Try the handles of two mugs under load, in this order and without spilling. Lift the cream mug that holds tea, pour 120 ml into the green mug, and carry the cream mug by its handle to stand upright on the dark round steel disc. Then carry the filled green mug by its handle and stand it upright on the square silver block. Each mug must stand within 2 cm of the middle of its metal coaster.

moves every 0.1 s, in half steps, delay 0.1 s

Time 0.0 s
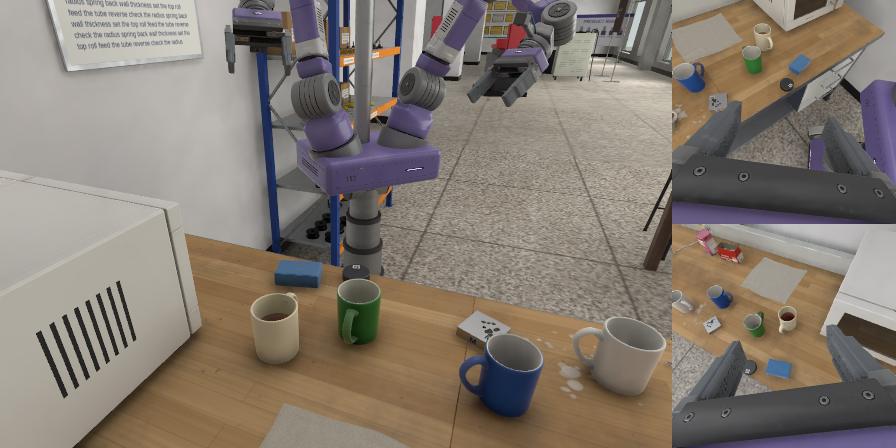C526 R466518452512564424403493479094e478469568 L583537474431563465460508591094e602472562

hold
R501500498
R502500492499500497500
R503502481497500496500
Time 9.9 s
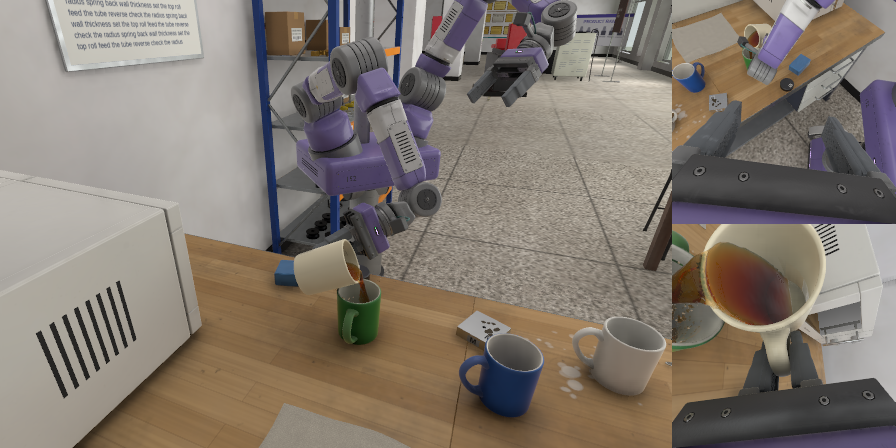C526 R492598413413532461463407506018e513519469 L583537474431563465460508591094e602472562

R503492499501500521500
R504492500500498518500
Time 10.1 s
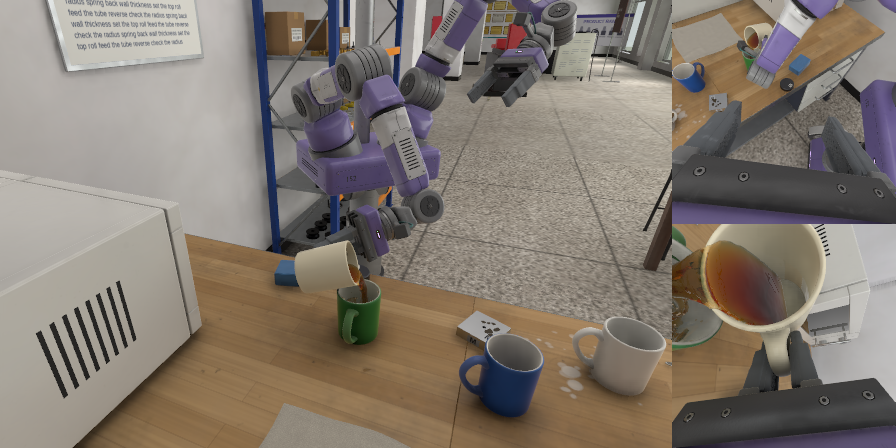C526 R493598413411525462471404504018e515522469 L583537474431563465460508591094e602472562

hold
R502498501498500504500
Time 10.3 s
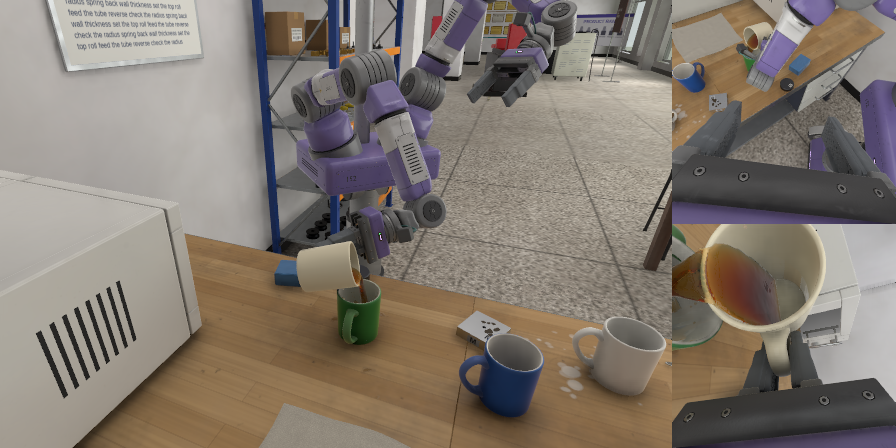C526 R493597413410520461477403504018e517524469 L583537474431563465460508591094e602472562

R500498500
hold
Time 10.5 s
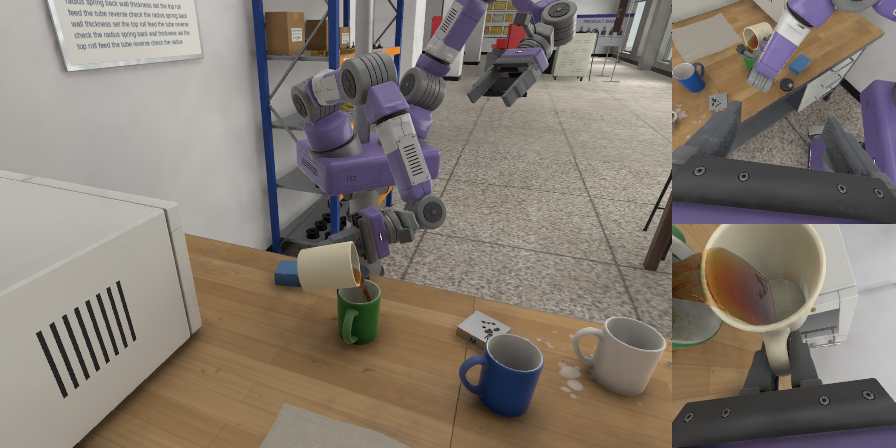C526 R493597413410519462477403504018e518525469 L583537474431563465460508591094e602472562

hold
hold
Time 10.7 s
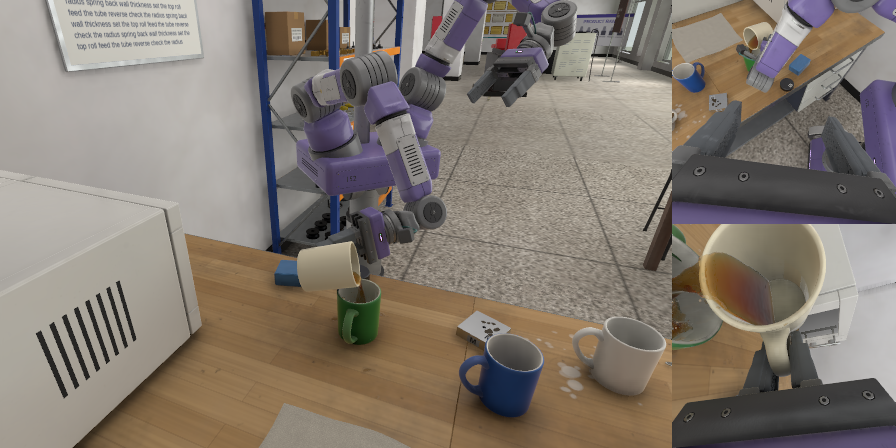C526 R493597413410519462477403504018e518525469 L583537474431563465460508591094e602472562

hold
R500500500499500497500
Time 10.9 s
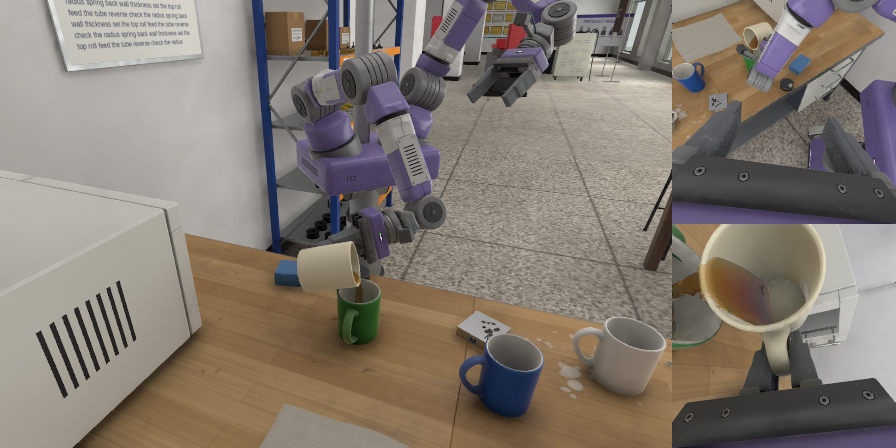C526 R493597413410519462477403504018e518525469 L583537474431563465460508591094e602472562

R497502501497500487500
R497506501496500476500
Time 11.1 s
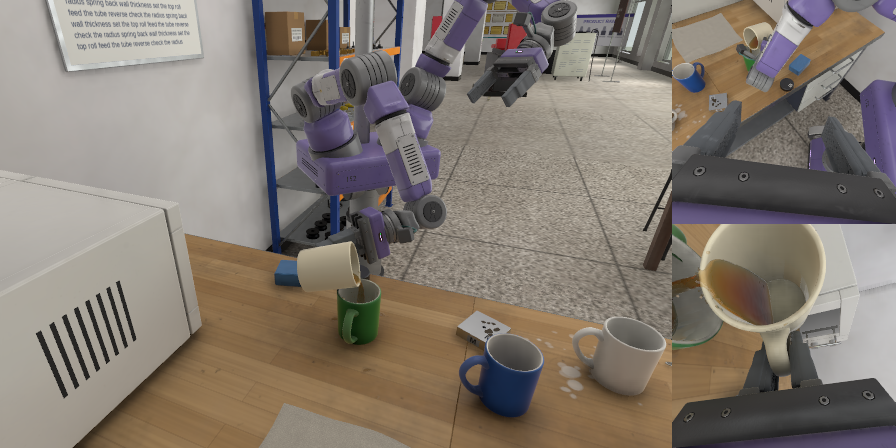C526 R493597413410521462475403504018e518524469 L583537474431563465460508591094e602472562

R497506501496500469500
R497506501494500463500
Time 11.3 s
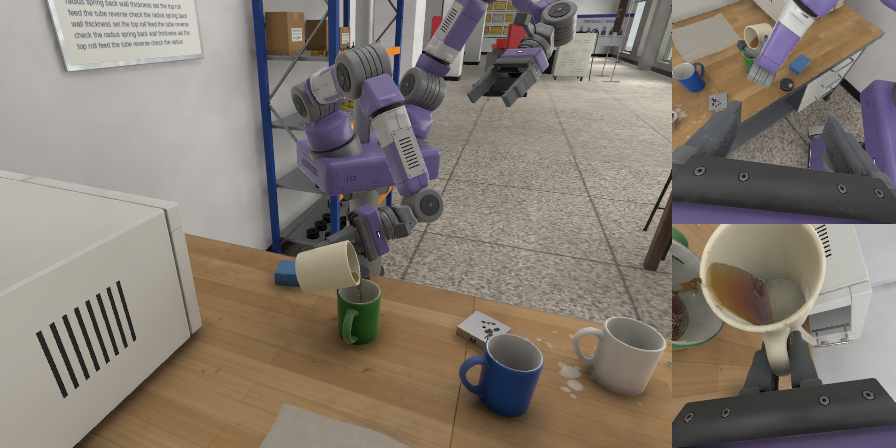C526 R493598413413530461466406505018e515521469 L583537474431563465460508591094e602472562

R500506500494500463500
R502506501494502463500
